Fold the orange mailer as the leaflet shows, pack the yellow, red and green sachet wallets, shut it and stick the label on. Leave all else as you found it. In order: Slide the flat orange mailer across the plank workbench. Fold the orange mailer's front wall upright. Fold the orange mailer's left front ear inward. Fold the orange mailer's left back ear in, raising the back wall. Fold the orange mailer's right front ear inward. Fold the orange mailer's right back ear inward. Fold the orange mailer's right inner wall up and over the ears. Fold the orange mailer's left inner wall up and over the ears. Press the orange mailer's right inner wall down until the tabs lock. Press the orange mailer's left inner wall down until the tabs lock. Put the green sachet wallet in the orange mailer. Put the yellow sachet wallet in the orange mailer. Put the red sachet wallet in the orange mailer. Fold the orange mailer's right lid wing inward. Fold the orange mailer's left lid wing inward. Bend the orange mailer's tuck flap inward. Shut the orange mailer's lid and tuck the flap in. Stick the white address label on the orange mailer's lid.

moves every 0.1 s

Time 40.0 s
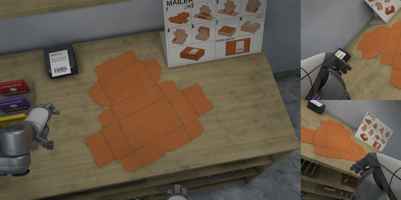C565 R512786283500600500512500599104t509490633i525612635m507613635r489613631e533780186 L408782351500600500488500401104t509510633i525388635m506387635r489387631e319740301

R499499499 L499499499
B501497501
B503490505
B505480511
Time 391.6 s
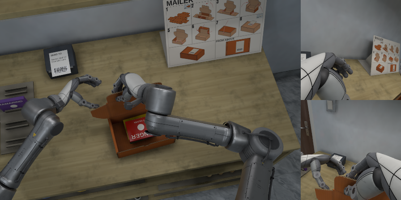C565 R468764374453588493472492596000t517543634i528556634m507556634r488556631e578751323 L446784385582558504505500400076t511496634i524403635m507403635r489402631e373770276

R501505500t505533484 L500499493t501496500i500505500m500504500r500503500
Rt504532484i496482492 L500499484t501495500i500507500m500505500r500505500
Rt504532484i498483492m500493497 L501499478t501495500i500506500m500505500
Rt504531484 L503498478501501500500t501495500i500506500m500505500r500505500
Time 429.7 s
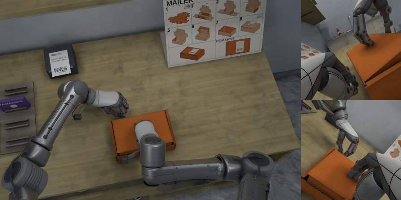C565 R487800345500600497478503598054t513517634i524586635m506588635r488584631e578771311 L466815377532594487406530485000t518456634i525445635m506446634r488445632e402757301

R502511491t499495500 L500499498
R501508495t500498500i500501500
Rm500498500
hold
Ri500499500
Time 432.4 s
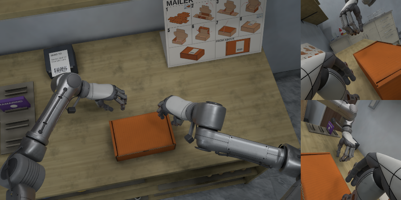C565 R512784361487599502423489562025t515528634i525569635m507569635r488569631e614740300 L461807382532594488406530482030t515473634i525426636m506426635r488426631e400752303

R516495512500482502500t501504500i500495500m500495500r500495500 L493489498
R515497510500482501500t501504500i500495500m500495500r500495500 L494489498
R514497509499482501500t501504500i500495500m500495500r500495500 L493488498
R514498508499482500500t501504500i500495500m500495500r500495500 L492488498
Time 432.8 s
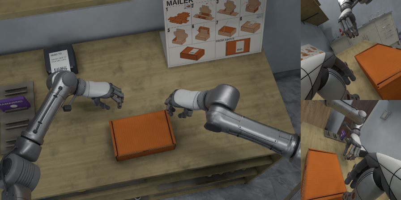C565 R517783365485599499411487543015t516532634i525563635m507563635r488564631e616729302 L459804382532594488406530482030t515473634i525426636m506426635r488426631e397751303

R513497508499482500500t501504500i500495500m500495500r500495500 L493489497
R513497508499482500500t501504500i500494500m500495500r500495500 L493489498
R513497508499481500500t501504500m500495500r500495500 L492489498
R512498508499481500500t501504501 L493489498
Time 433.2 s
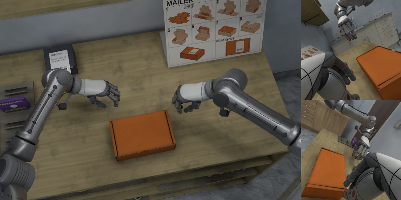C565 R524782370485599493402486514002t516538634i525556636m507556635r488557631e613729305 L455799381533594488406530482030t515473634i525426636m506426635r488426631e394749302

R512498508499481499500t501504501 L493489497
R513499508499482499500t501505500 L492489498
R513499508499482499500i500499500 L492489498
R512499507499482499500t501510497i499495498m500498499 L494489498
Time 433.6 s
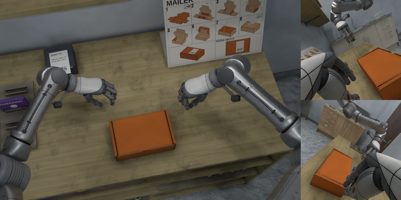C565 R529782373486599489401486491000t517542635i525555636m507555635r488555631e607731311 L453795381532594488406530482030t515473634i525426636m506426635r488426631e391748301

R507498504499488499500t502520492i497488495m499494497 L496493498
Rt504530485i496483492m499491495
Rt502523490i496487494m499494497
R500499498t502512495i499491496m500498499
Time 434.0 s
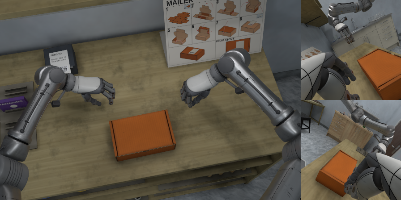C565 R532781375488598487404486478000t518547633i521556636m506551634r488555631e603732314 L452793381533594488406530482030t515473634i525426636m506426635r488426631e390748301

Rt501503498i503495498m500501500 L499498498
Rt500499499i502498499m501502501
Rt500499499
R500500499
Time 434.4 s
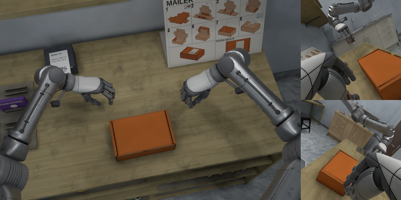C565 R532781375489598487403486478000t518544633i525555635m507553635r488555631e603732314 L451793381533594488406530482030t515473634i525426636m506426635r488426631e390747301

hold
Rt500501500i500499500
hold
Rt500502500
Ri499498499 L500499499
L502499501502499499500e503497502
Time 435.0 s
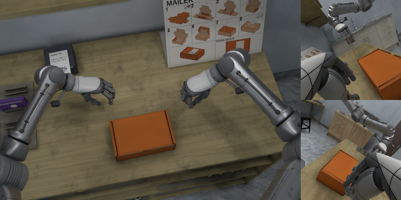C565 R532782375489598487403486478000t518544633i525555636m507553635r488555631e603732314 L451793381533594488406530482030t515473634i525426636m506426635r488426631e390747301

L505500504504497497500e501500500
L507500508506494494500e500504498
L509500513509491492500e499508496
L511499518511489490500e500510495
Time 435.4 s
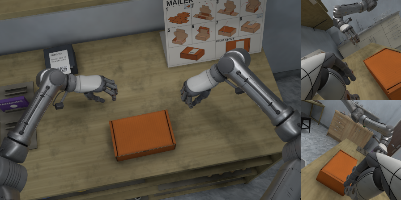C565 R532782375489598487403486478000t518544633i525555635m507553635r488555631e603732314 L455793386540592499410538478030t515473634i525426636m506426635r488426631e389749300

L511498521513486488500e499514493
Rt500502500 L510496524515483487500e497516490
L505494525517480487500e495518488
L500492526517477486500e496520487
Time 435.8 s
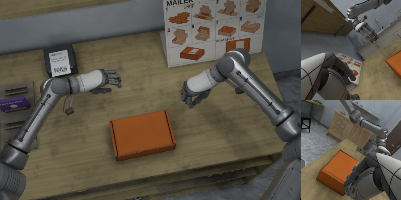C565 R532782375489598487403486478000t518544634i525555635m507554635r488555631e603732314 L459792396551583522422555470030t515473634i525426636m506426635r488426631e386755296

Ri500497499 L492491526517475486500e496521485
Rt500503499 L484492524516472487500e496522484
Rt500503499 L476494521514470488500e496522483
Ri499497499 L468496516513469489500e498523482
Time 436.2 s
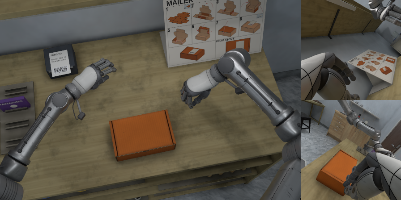C565 R532782375489598487403486478000t518544634i525555635m507554635r488555631e603732314 L455788409549565558448575460030t515473634i525426636m506426635r488426631e383762290

L461499510511468491500e498523481
L456503503508468492500e498523480
L455505497506469493500e499522481
L454509492503469494500e500520482
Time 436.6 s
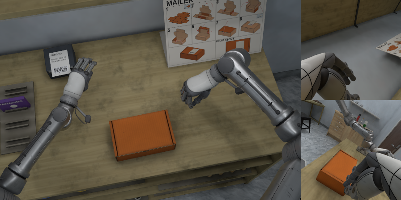C565 R532782375489598487403486478000t518545634i525555635m507554635r488555631e603732314 L438788414525551583477586454030t515473634i525426636m506426635r488426631e380769282

L456512487501471496500e500517484
L459514484500475497500e500514486
L464514482499478497500e501512488
L470513483499481498500e501509491
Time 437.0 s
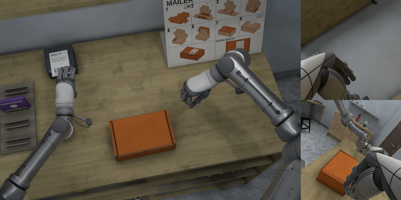C565 R532782375489598487403486478000t518545634i525555635m507554635r488555631e603732314 L417794408492550586504587450030t515473634i525426636m506426635r488426631e378775275

L477511485498485499500e502507494
L484508488498490500500e502505496
L491504492499494500500e502502499
hold
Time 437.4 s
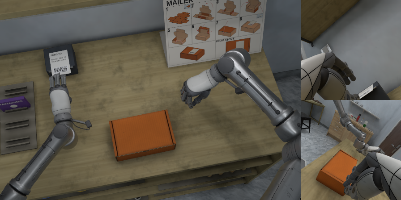C565 R532782375489598487403486478000t518545634i525555635m507554635r488555631e603732314 L410798403480552583512586450030t515473634i525426636m506426635r488426631e378777272

hold
L499499499
hold
hold
L499501500
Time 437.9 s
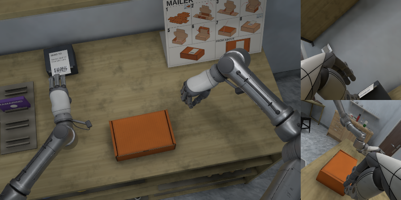C565 R532782375489598487403486478000t518545634i525555635m507554635r488555631e603732314 L409798403479552583512586450030t515473634i525426636m506426635r488426631e378777272

L497508507
L495516515
L495519518
L494516518
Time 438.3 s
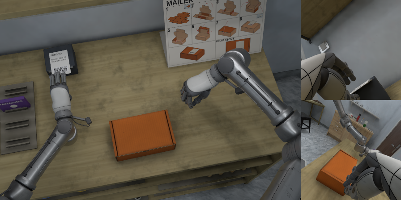C565 R532782375489598487403486478000t518545634i525555635m507554635r488555631e603732314 L408805410479552583512586450030t515473634i525426636m506426635r488426631e383778276

L494509517
R499498498 L495503517
L495499516
L496499514
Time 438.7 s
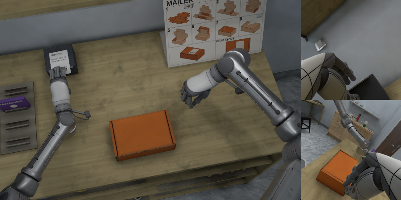C565 R532782375489598487403486478000t518545634i525555635m507554635r488555631e603732314 L406807416479552583512586450030t515473634i525426636m506426635r488426631e389776282

L497498508
L499499502
hold
hold
Lt500499500i500503499m500501500r500502500
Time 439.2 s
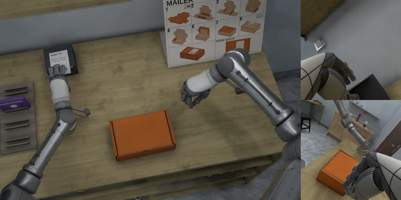C565 R532782374489598487403486478000t518545634i525555635m507554635r488555631e603732314 L405807419479552583512586450030t515473634i525426636m506426635r488426631e391775284

Lt501495500i500506499m500504500r500505500
Li500505500m500504500r500505500
Li500504500m500505500r500505500
Lt500497500i500504500m500505500r500505500
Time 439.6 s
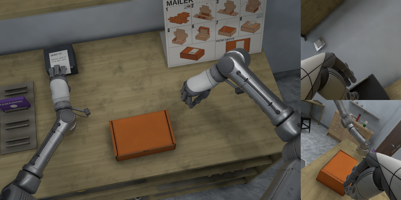C565 R532782375489598487403486478000t518545634i525555635m507554635r488555631e603732314 L405807419479552583512586450020t516468634i525432635m506431635r488431631e391775284

Lt500497500i500505500m500505500r500505500
Lt501497500m500505500r500505500
Lt501497500i500504500m500505500r500505500
Lt501497500i500505500m500505500r500505500
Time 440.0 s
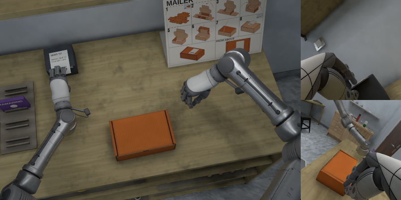C565 R532782375489598487403486478000t518545634i525555635m507554635r488555631e603732314 L405807419479552583512586450010t516464634i525437635m506438635r488438632e391775284

Lt501496500i500505500m500505500r500506500
Li499500500m500499500r500506500
Lt501496500i500499499m500499499
Lr500501499
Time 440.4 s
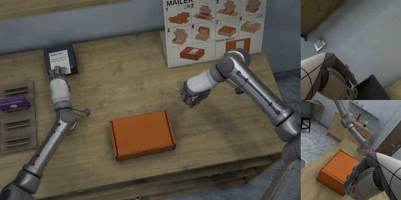C565 R532782374489598487403486478000t518545634i525555635m507554635r488555631e603732314 L405807419479551583512586450005t517460634i525439635m506438635r488443632e391775284

Lt501496500i500499500
hold
Lt501496500
Lt500495498i500503499m500501500
Lt502483493i499510496m500505498r500503499
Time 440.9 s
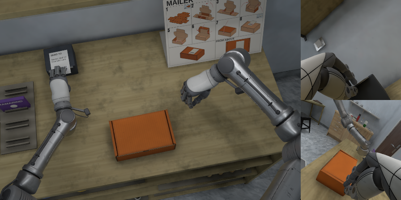C565 R532782375489598487403486478000t518545634i525555635m507554635r488555631e603732314 L405807419479552583512586450002t517456634i525438635m506438635r488441632e391775284

Lt503472486i498516493m500508496r500505498
Lt503472486i497517493m500510496r501507497
Rt500502499 L499500499500500499500t502474487m499510495
L500501498t502475487
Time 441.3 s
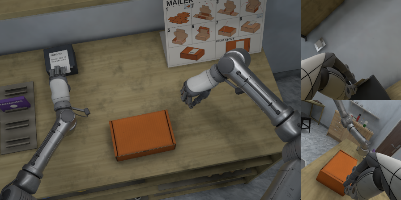C565 R532782374489598487403486478000t518544633i525555635m507554635r488555631e603732314 L405806419479551583512586450000t518453632i524440635m506439635r489441631e391775284

Lt502474487r500507497
Lt502474487m500509496
Rt500503500 Lt502475487
Rt500503500 L499500498t502475488
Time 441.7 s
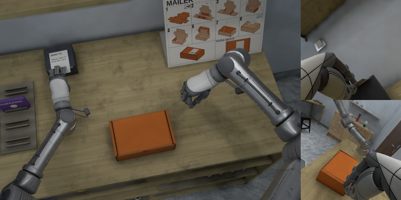C565 R532782374489598487403486478000t518544634i525555635m507554635r488555631e603732314 L405806419479551583512586451000t518453632i524440635m507439635r489441631e391775284

L500493498t502475488
L500485497t502475488m499510496
L500478496t502475487i498516493
L501475494t502475487
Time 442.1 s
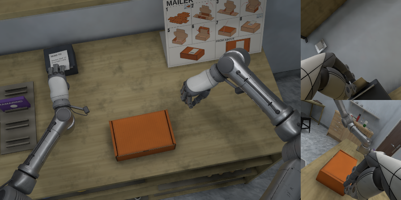C565 R532782375489598487403486478000t518545634i525555635m507554635r488555631e603732314 L405801419479551583512586450000t518452632i525441635m506441634r489445630e388774283

Rt500502499 L500471494t501475488r500502499
L501467492t501476488
L504463487t501476488m500509495r500499501
L509463480t501476488e480490495
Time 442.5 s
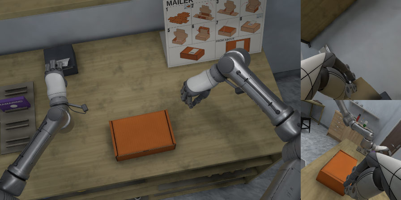C565 R532782375489598487403486478000t518544634i525555635m507554635r488555631e603732314 L406788415479552583513586450000t518451632i526441635m506441635r489447629e380770281

L520473470501501501500t501476488i496517492e484497491
L530486463501502502500t501477488r500501500
L535495459501502503500t501477488
L536497459502502503500t501477488i494516493
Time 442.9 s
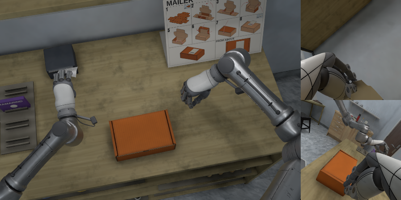C565 R532782374489598487403486478000t518544634i525555635m507554635r488555631e603732314 L419780399479550584509587451000t518451632i528441634m507441634r489448630e375772276

L537497459502502502500t501477488
L537497460501502502500t501477488i495517492
L537497459501502502500t501477489
L537498459501502502500t501477489
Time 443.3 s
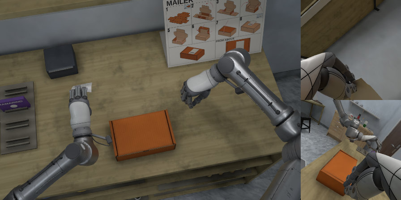C565 R532782375489598487403486478000t518544634i525555635m507554635r488555631e603732314 L435779382481548585505588452000t518451632i524440635m507441634r489448630e376778270

L537497459502502502500t500477489
L537498459502502502500t500477489
L537497459501502503500t500477489
L537497459501501503500t500477489
